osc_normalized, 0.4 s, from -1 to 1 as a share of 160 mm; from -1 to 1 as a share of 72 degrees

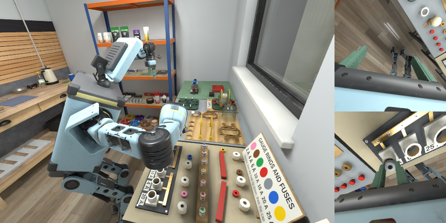R 393 -243 923, -14 17 -98, -79 -61 1, 24. L 479 282 1157, 0 0 -100, 0 -100 0, 110. Base. Camera 164 -874 1461, 30 83 -47, 93 -37 -6

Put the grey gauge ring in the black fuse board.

[0.015, -0.013, -0.026, -0.026, -0.026, 0.000, 1.00, 0.000, 0.000, 0.000, 0.000, 0.000, 0.000, -1.00, 0.000, 0.000, 0.000]
